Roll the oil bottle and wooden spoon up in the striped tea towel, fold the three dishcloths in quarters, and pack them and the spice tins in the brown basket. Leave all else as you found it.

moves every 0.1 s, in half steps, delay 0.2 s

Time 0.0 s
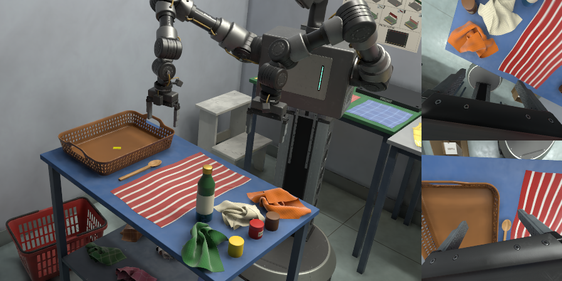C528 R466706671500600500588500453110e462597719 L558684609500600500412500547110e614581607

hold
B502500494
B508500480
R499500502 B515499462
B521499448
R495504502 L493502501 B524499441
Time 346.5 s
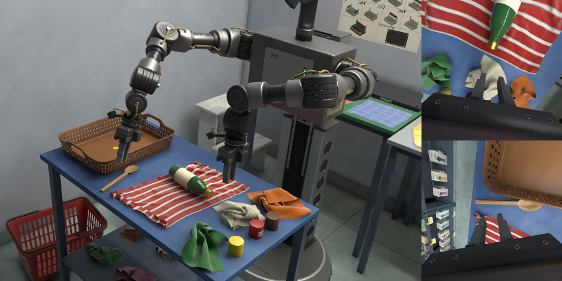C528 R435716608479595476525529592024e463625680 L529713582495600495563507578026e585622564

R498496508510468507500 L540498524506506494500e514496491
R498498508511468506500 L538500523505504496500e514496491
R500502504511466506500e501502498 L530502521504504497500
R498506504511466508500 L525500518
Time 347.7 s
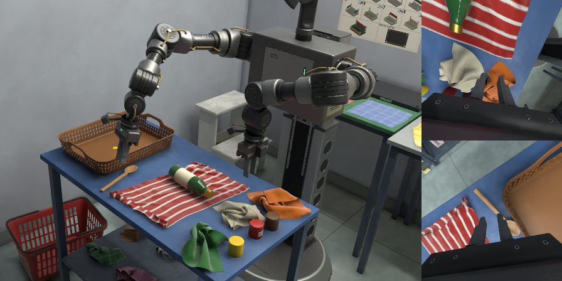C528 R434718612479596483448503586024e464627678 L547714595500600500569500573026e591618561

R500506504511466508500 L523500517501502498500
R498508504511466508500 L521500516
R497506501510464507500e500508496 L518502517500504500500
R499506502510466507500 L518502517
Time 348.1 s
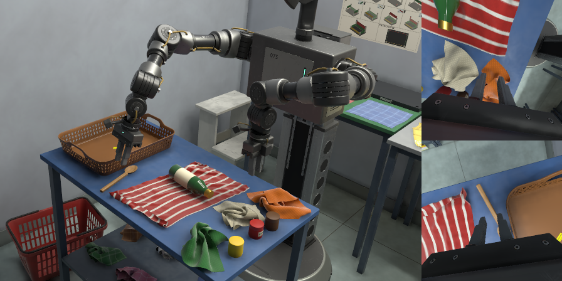C528 R434719612476596485428492569024e465627677 L552714599500600500570500571026e591618561

R499504502506480506500e498512499 L512500511
hold
hold
hold
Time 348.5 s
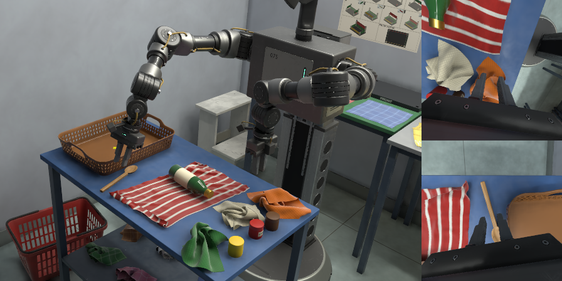C528 R434721612474596486416485552024e465629677 L555714602500600500571500570026e591619561

hold
hold
R500514500
R498530499
R496540500
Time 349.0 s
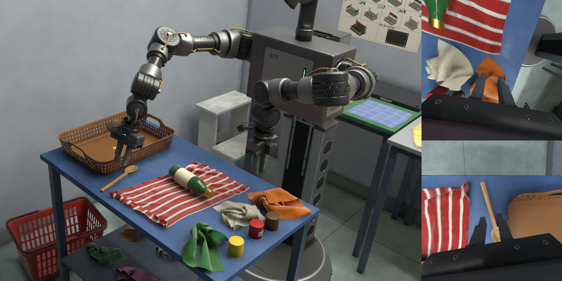C528 R434721612474596486416485553024e465629677 L555714601500600500571500570026e591619561

R496540500
R496538498
R496536498
R498536499
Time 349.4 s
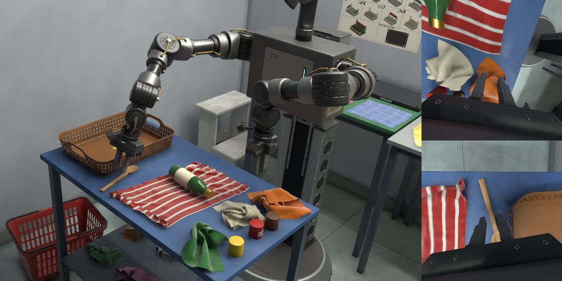C528 R433729612475596486416485553024e465635675 L555714601500600500571500570026e591619561

R498534499
R498522499
hold
hold
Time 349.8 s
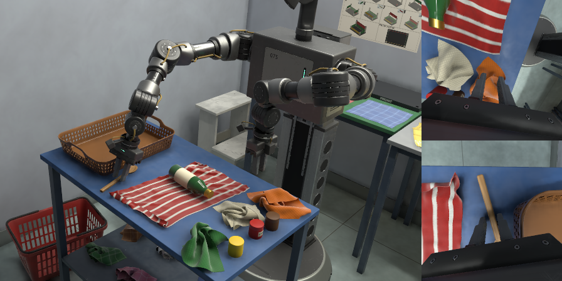C528 R432737612474596486416485553024e466640674 L555714601500600500571500570026e591619561

R500500500501500498500
hold
hold
R500500500499500502476
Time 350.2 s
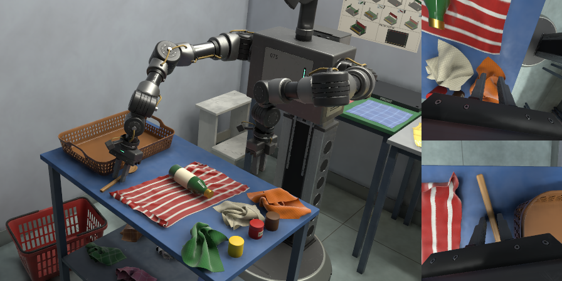C528 R432737612475596486416486553024e467641673 L555714601500600500571500570026e591619561

hold
hold
hold
hold
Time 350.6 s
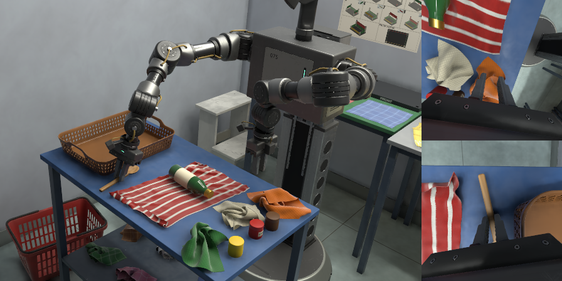C528 R432737612475596486416485553013e466641673 L555714602500600500571500570026e591619561

hold
R504484500
R507466499501500498500
R505458498
R510458499
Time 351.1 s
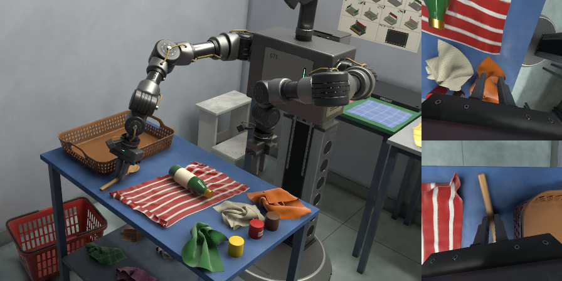C528 R433735611475596486416486553013e466640674 L555714601500600500571500570026e591619561

R522458498500512500500
R532458499500524500500
R539456498500530500500
R541458499500532500500
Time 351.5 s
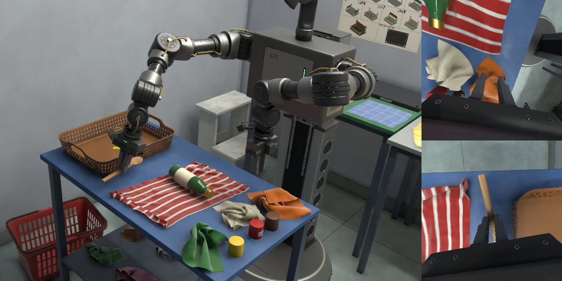C528 R436726611474596487419486558013e466634675 L555714602500600500571500570026e591619561

R541458499501532498500
R540460501503530499500
R540474501500532500500
R541490504497534501500e514486487
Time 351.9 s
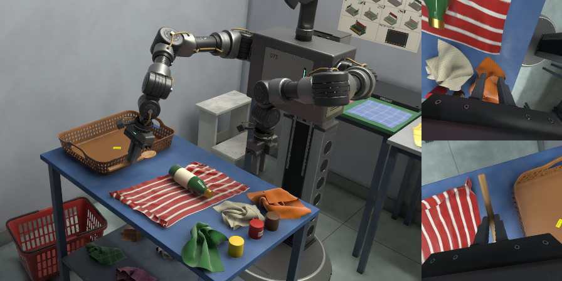C528 R446715611472596495437486577013e469627671 L555714602500600500571500570026e591619561

R542498502495534502500e516486483
R542496502495534502500e518482483
R543496505497534501500e521482482
R543496505497536501500e522484480
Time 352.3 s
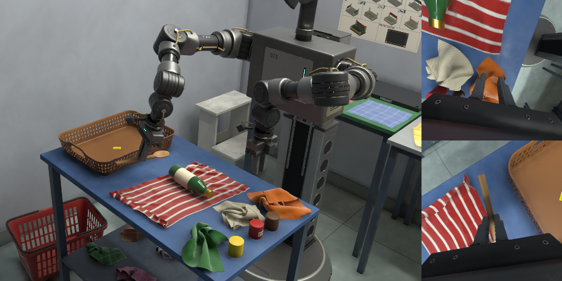C528 R454714612471596498456488589013e471625669 L555714601500600500571500570026e591619561

R543496505496534500500e522482480
R544496503496534500500e524482481
R543496505496534500500e525484479
R543496505497536501500e524488481
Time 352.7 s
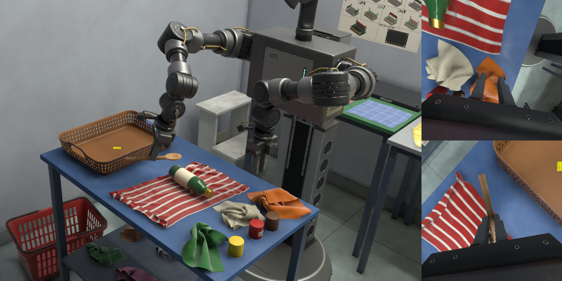C528 R463713612470595503480491598013e476621665 L555714601500600500571500570026e591618561

R543496505497536501500e524490481
R544498503496534500500e524490481
R544498503495534502500e523490483
R544496503495534502500e522490485
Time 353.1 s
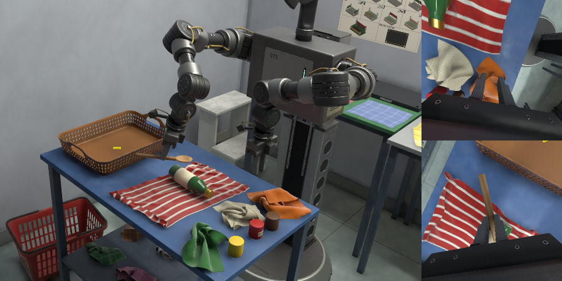C528 R472712613471595508507494600013e481618661 L555714601500600500571500570026e591619561

R544496503496534500500e523492483
R544498503496534500500e522492485
R545506506493532501500e515496490
R545514508490530501500e510498494
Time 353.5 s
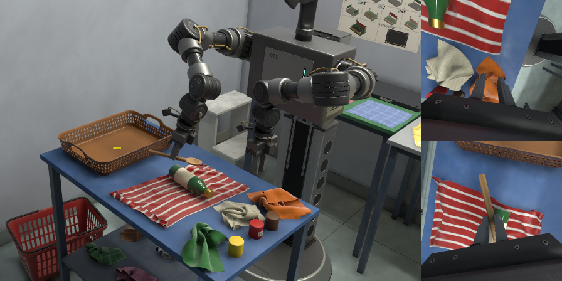C528 R482712614473595512532498595013e486616658 L555714601500600500571500570026e591619561

R547520509487528502500e510498494
R547520509487528502500e509504491
R550520509487528502500
R550520509487528502500
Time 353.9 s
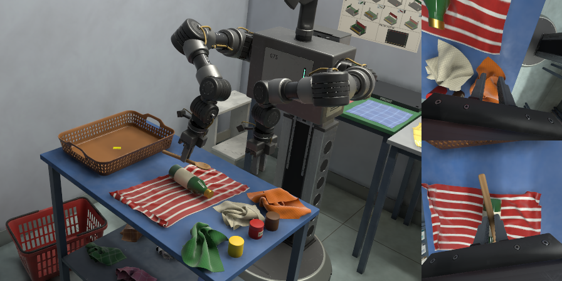C528 R492715616473596510552506585013e489615656 L555714602500600500571500570026e592619561

R547520509487528502500
R545520508489526503500e517510486
R528524506495516502500e517510486
R513528500e507516490
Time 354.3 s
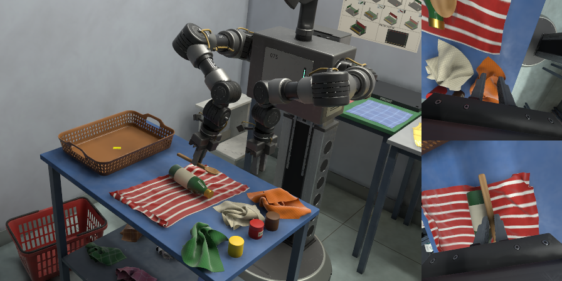C528 R502719617473596506569515571013e490619654 L555714601500600500571500570026e591619561

R505530498
R503530499
R503530499
R504528497
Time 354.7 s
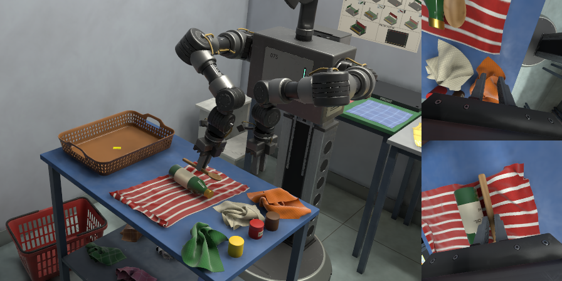C528 R505726618473596506572516568013e493622651 L555714601500600500571500570026e591619561

R503518499497500501500
hold
R500498500500500500500
R500498500
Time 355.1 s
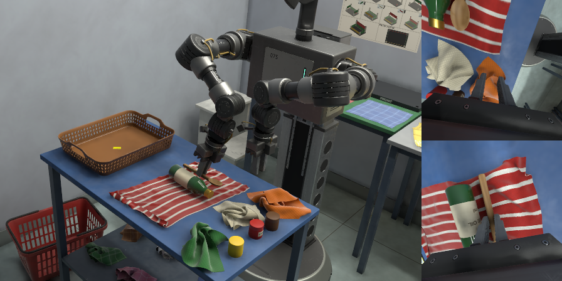C528 R506730617473596505572517567013e493627650 L555714601500600500571500570026e591619561

hold
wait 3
R498500499
hold
hold
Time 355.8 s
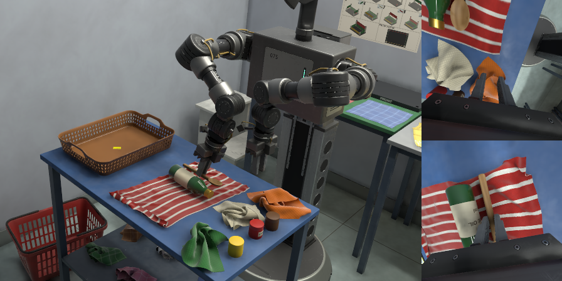C528 R506730617473596506572516567013e493627650 L555714601500600500571500570026e591619561

hold
R502508501
R503514499
R502518496
R503518495
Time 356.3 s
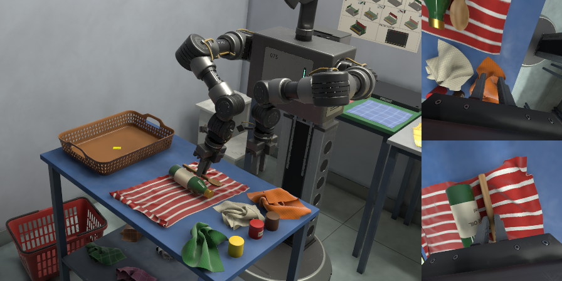C528 R506731617473596506572516567013e493627649 L555714601500600500571500570026e591619561

R503516495
R502514496
R503510499
hold
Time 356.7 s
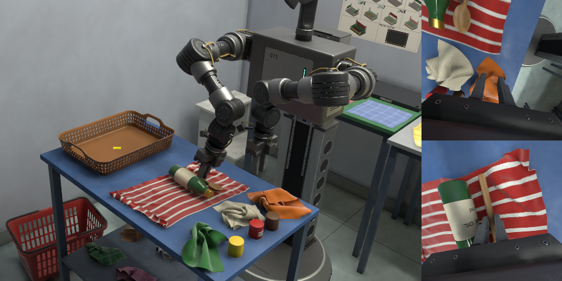C528 R506735616473596506572516567013e494630648 L555714601500600500571500570026e591619561

hold
hold
R500500500500502500510
R499500502500502500508
hold
